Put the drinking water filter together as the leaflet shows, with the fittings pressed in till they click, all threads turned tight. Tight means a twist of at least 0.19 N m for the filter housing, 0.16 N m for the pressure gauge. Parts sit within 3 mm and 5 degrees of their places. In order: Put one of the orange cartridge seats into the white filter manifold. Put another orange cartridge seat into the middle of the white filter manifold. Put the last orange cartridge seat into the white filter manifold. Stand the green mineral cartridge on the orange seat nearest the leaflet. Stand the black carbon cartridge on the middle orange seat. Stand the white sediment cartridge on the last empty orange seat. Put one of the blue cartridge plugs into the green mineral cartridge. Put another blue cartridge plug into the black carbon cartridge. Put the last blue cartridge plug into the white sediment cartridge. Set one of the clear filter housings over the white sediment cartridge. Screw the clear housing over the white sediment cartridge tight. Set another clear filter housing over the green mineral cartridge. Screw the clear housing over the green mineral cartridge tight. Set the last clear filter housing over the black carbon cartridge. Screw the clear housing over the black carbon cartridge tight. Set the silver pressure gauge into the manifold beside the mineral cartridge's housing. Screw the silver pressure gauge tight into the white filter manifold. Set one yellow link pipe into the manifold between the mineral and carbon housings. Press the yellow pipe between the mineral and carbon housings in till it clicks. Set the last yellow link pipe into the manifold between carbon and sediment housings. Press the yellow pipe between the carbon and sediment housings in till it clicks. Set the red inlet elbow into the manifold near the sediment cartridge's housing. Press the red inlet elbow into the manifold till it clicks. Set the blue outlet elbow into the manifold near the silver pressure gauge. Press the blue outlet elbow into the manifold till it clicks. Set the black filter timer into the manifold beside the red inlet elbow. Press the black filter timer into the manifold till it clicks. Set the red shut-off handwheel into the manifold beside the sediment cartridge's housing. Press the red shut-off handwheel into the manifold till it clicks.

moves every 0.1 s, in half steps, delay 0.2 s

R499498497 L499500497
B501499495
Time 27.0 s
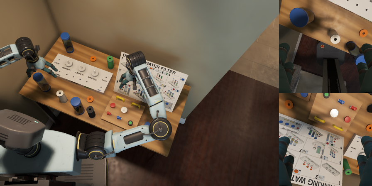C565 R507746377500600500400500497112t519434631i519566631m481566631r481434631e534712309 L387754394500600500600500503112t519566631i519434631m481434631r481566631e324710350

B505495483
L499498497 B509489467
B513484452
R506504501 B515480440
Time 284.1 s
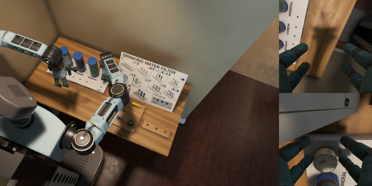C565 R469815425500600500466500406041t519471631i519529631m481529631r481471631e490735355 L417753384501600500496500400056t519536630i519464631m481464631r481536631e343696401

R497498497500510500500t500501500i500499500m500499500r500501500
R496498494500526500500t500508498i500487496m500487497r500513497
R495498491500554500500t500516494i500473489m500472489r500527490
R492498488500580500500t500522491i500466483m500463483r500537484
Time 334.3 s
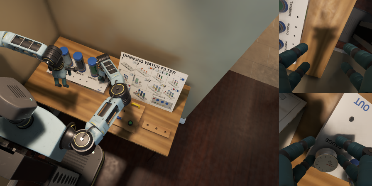C565 R465816422500600500402500482031t519476631i519524631m481527632r481474632e491734355 L417753384501600500496500400056t519536630i519464631m481464631r481536631e343697401

Rm500500498r500496499
R504500502500476500500t500493500i500507500m500500498r500495499
R510498502500442500500m500500499r500496500
R514498504500408500500m500501500r500497500
R515498506500388500500m500501500
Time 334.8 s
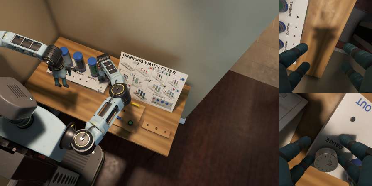C565 R466816422500600500406500465047t519468631i519532631m481529630r481469631e491734355 L417753384501600500496500400056t519536630i519464631m481464631r481536631e343697401

R514498508500380500500m500501500
R512498512500378500500m500502500
R509500510500398500500
R506500507501434498500
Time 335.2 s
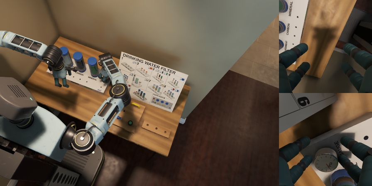C565 R468816424499600500447499415047t519468631i519532631m481531631r481468631e491735355 L418753384501600500496500400056t519536630i519464631m481464631r481536631e343697401

R501498503501468498500
hold
hold
hold
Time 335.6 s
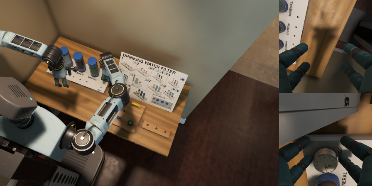C565 R468816425500600500466500406047t519468631i519532631m481531631r481468631e490736355 L417753384501600500496500400056t519536630i519464631m481464631r481536631e343697401

Rt500505500i500495500m500496500r500505500
hold
Rt500505500r500505500
R499498497500502500500t500505500i500495500m500496500r500505500
R500498496500510500500i500496500m500496500r500500501
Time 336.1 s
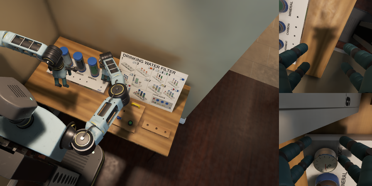C565 R468816425500600500466500406040t519472631i519528631m481529631r481472631e490736355 L417753384501600500496500400056t519536630i519464631m481464631r481536631e343697401

R499498493500526500500t500501500i500499500m500500501r500501500
R496500489500554500500t500505498i500491498m500491498r500511497
R492500488500580500500t500512496i500482494m500480494r500522493
R488500486500600500500t500516494i500476490m500473490r500528489
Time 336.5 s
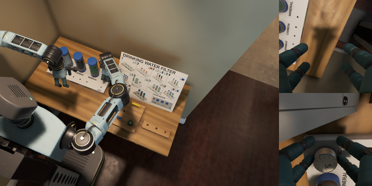C565 R468816424500600500455500411031t519476631i519524631m481527631r481473631e490736355 L417753384501600500496500400056t519536630i519464631m481464631r481536631e343697401

R487498486502608501500t500510497i500484494m500476492r500524492
R483498488502612501500t500490503i500513504m500497500r500502500
R482498490500606500500t500487505i500519507m500496500r500502501
R487498494500578500500i500517506m500495500
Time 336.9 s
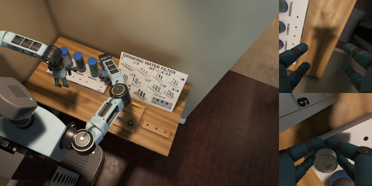C565 R466816422500600500414500449003t519488627i519506625m481527631r481475631e492735354 L418753384501600500496500400056t519536630i519464631m481464631r481536631e343697401

R493500497500544500500r500504500
Rm500493499r500505499
Rm500492499
Rm500491499r500506499
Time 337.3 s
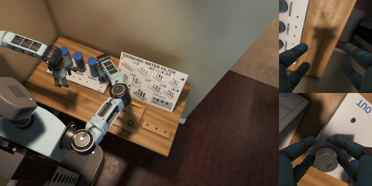C565 R465816422500600500402500481029t519477631i519523631m481528632r481474632e491735354 L417753384501600500496500400056t519536630i519464631m481464631r481536631e343697401

Rm500490499
Rt500491500i500509500m500499499r500497499
Rm500501499r500496499
R504500500500478500500r500495499
R510500502500442500500m500501499
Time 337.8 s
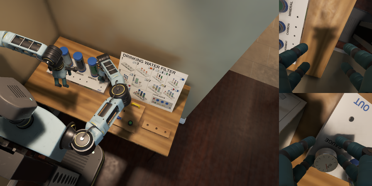C565 R465816422500600500402500482041t519471631i519528631m481528632r481472631e491735354 L417753384501600500496500400056t519536630i519464631m481464631r481536631e343697401

R514498504500408500500m500501499r500497500
R515498506500388500500m500501499
R513498510500380500500m500502499
R512498514500378500500m500502500
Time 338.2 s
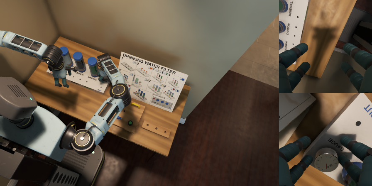C565 R466816423500600500413500451047t519468631i519532631m481530631r481469631e492735354 L417753384501600500496500400056t519536630i519464631m481464631r481536631e343697401

R508498512500396500500
R506500507501434498500m500501501
R502500501501468498500
hold
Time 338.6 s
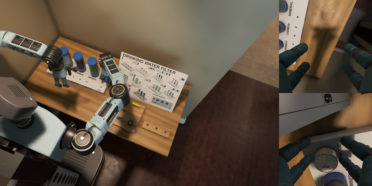C565 R468816425499600500458499409047t519468631i519532631m481532630r481468631e490737355 L417753384501600500496500400056t519536630i519464631m481464631r481536631e343697401

R499498497
hold
Rt500505500i500495500m500495500r500505500
hold
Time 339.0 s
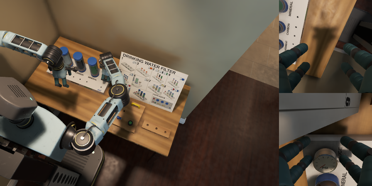C565 R468816425500600500466500406047t519468631i519532631m481532631r481468631e490737355 L417753384501600500496500400056t519536630i519464631m481464631r481536631e343697401

Rt500505500m500495500r500505500
Rt500505500i500495500m500495500r500505500
Rt500503499i500495499m500494499r500505499
R500498496500510500500t500513496i500480494m500479494r500521494
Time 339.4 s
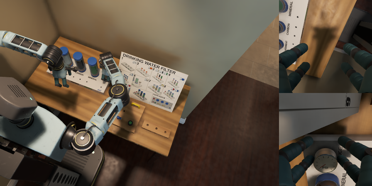C565 R468816425500600500466500406037t519474631i519527631m481528631r481472631e490737355 L417753384501600500496500400056t519536630i519464631m481464631r481536631e343697401

R498498495500526500500t500522491i500467485m500465484r500535484e497494503
R496498489500554500500t500520492i500469485m500464483r500537483
R490498487500582500500t500491504i500513505m500498500r500502500
R488498486502600501500t500485506m500498500
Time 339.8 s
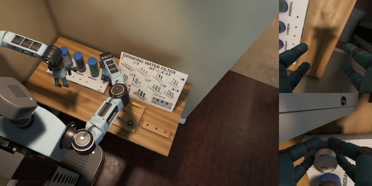C565 R468816424500600500450500413000t519491625i519502622m481525631r481475631e490736355 L418753384501600500496500400056t519536630i519464631m481464631r481536631e343697401

R486498487502608501500m500497500r500503501
R483500488500612500500m500495500
R482500490500606500500r500505500
R487500494500578500500m500493499r500505499
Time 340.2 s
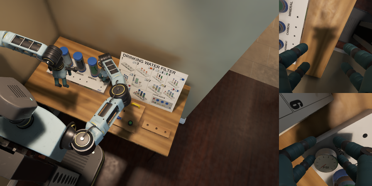C565 R466816422500600500410500456029t519477631i519523631m481528632r481474632e491735354 L418753384501600500496500400056t519536630i519464631m481464631r481536631e343697401

R493500497500544500500m500492499r500506499
Rm500491498
Rr500507499
Rm500490498r500507498
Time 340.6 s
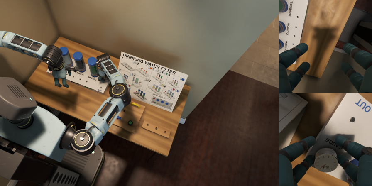C565 R465816422500600500402500481030t519477631i519523631m481527632r481474632e491734355 L417753384501600500496500400056t519536630i519464631m481464631r481536631e343697401

Rm500489498
Rt500491500i500509500m500498498r500498499
R500500500500498500500m500499498r500497499
R504500502500478500500t500493500m500500498r500496499
R510498502500442500500m500500499r500496499
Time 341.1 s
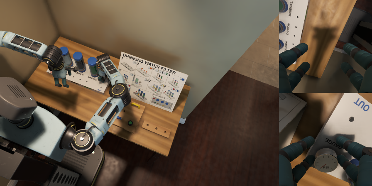C565 R465816422500600500402500482042t519470631i519529631m481528631r481473631e491734355 L417753384501600500496500400056t519536630i519464631m481464631r481536631e343697401

R514498504500408500500m500501499r500496500
R515498506500388500500
R514498508500380500500m500501500
R512498512500378500500m500502501
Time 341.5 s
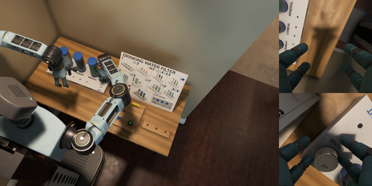C565 R467816423500600500422500438047t519468631i519532631m481529630r481468631e491735355 L417753384501600500496500400056t519536630i519464631m481464631r481536631e343697401

R508498512500398500500
R506500507501434498500m500502501
hold
hold
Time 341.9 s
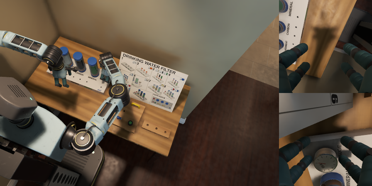C565 R468816425500600500463500407048t519468631i519532631m481532631r481468631e490736355 L417753384501600500496500400056t519536630i519464631m481464631r481536631e343697401

R499498497
hold
Rt500505500i500495500m500495500r500505500
hold
R499498497500498500500t500505500i500495500m500495500
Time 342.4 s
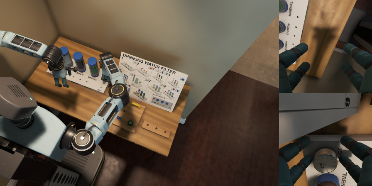C565 R469816425500600500466500406047t519468631i519532631m481532631r481468631e490736355 L417753384501600500496500400056t519536630i519464631m481464631r481536631e343697401

Rt500505500i500495500m500495500r500505500
R499498497500500500500t500501500i500498500m500498500r500501500
R499498497500512500500t500508498i500487497m500487497r500514497
R498500495500526500500t500516494i500474490m500473490r500528490
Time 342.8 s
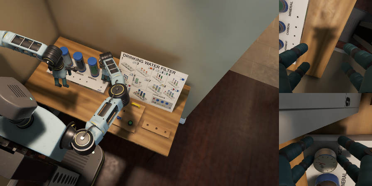C565 R468816425500600500466500406035t519475631i519526631m481527631r481472631e490736355 L417753384501600500496500400056t519536630i519464631m481464631r481536631e343697401

R495500491502554501500t500521491i500467484m500465484r500535484
R491498485502580501500t500495502i500507502m500497500r500503500
R488498486502600501500e505490498
R487498486500610500500e503490499
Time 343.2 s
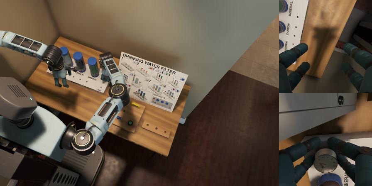C565 R468816424500600500450500413000t519490625i519502623m481526631r481475631e491736355 L418753384501600500496500400056t519536630i519464631m481464631r481536631e343697401

R483498488500612500500m500495500r500505500e496490505
R484500491499608502500m500494499
R487500494500578500500m500493499r500506499
R493500497m500492499r500506499
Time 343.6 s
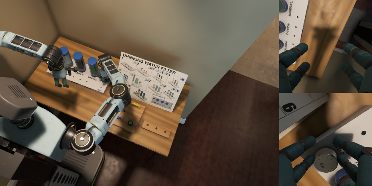C565 R466816422500600500410500457029t519477631i519522631m481528632r481474632e491734355 L417753384501600500496500400056t519536630i519464631m481464631r481536631e343697401

R496500498500518500500m500491498r500506499
Ri500501500r500507499
Rm500490498
Rm500490498r500508498
